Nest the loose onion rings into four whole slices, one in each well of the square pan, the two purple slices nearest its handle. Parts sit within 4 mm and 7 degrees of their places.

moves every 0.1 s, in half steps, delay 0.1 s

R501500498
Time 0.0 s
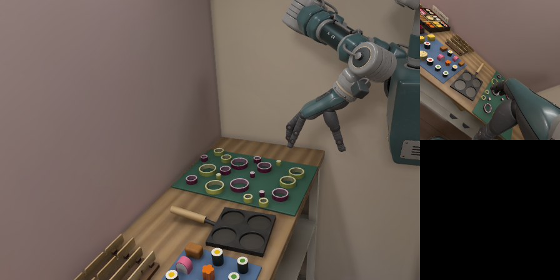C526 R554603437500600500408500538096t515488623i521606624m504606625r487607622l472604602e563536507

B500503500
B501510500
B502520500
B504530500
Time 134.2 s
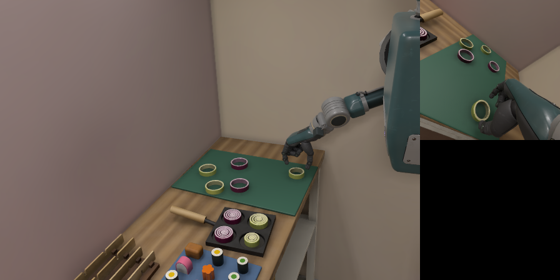C526 R559654503498600501415497553036t515511624i515582625m506543574r490541566l479539559e656574475

hold
hold
hold
R498502499
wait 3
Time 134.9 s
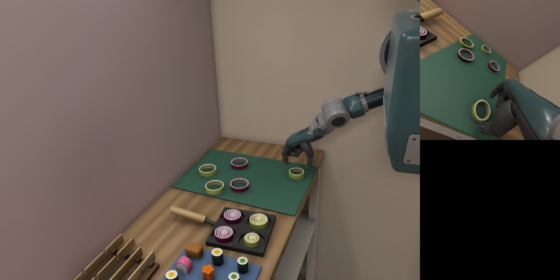C526 R559655503498600501415498553036t515511624i515582625m506543574r490541566l479539559e655575475

R500512497
R500526497
R498526499
R498520499t500503500i500497500
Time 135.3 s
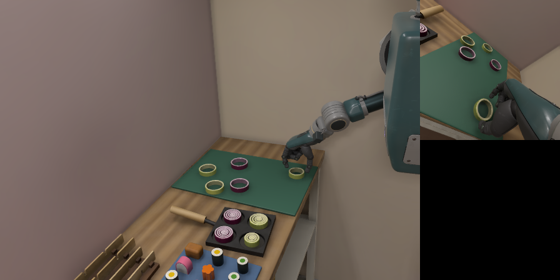C526 R559658503498600501415498553036t515511624i515582625m506543574r490541566l479539559e655577474

R498514499t500505500i500495500
R500510497
Rt500504500i500495500
Rt500501500i500498500
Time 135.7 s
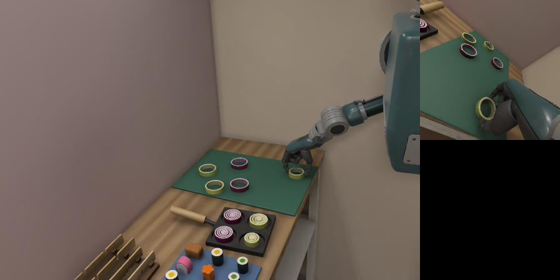C526 R559661503498600502415498553031t515515624i515578626m506543574r490541566l479539559e654579474

Rm500500499l500500499
Rr500500499
R500498500
R500492500m500500499
R500482497
R496470492
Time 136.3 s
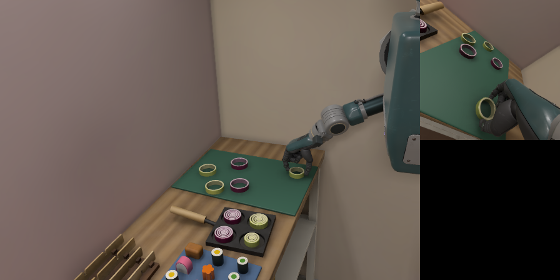C526 R559660503498600501415498553031t515514624i515577626m507543573r491541565l479539559e654579474

R492464484
R482462470
R472462450500498500500e496502502
R457472430
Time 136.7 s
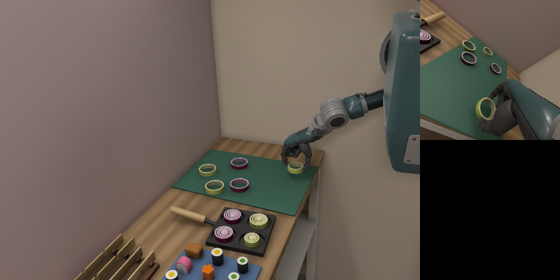C526 R556652499498600502415497553031t515514624i515577626m507543573r491541565l479539559e655577474

R449486414500498500500
R445492409500496500500
R445494409
R446496410
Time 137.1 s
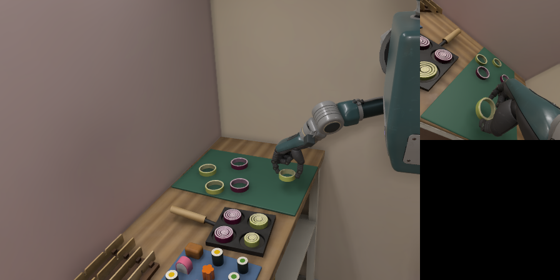C526 R545649480498600502414497551031t515514624i515577626m507543573r491541565l479539559e650587472

R446498410498498499500
R445500409498496499500
R445502409500496500500
R446504407499496502500
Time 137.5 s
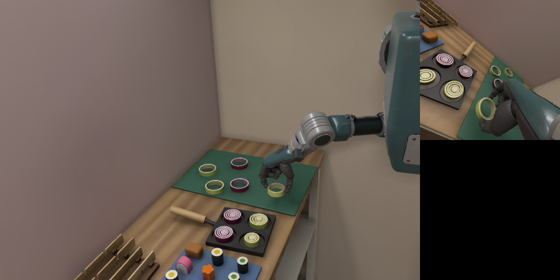C526 R533649461498600501413498549031t515514624i515577626m507543573r491541565l479539559e639603465

R446504407
R446506410500498500500
R448508411500496500500
R452510419e442536451
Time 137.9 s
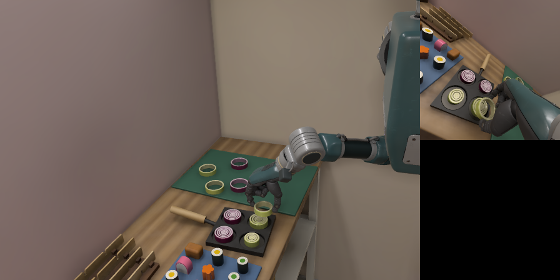C526 R521650441498600501412498547031t515514624i515577626m507543573r491541565l479539559e624618452

R460508432500498500500e450526459
R472506450
R483506468
R493504483
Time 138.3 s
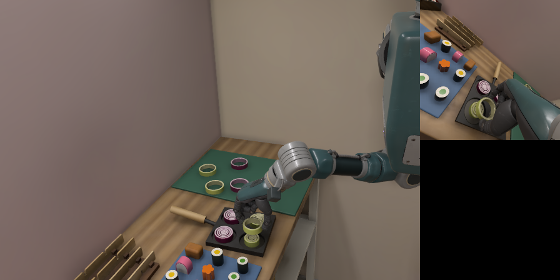C526 R513651428498600501411498546031t515514624i515577626m507543573r491541565l479539559e613624442

hold
hold
hold
hold
R501498498
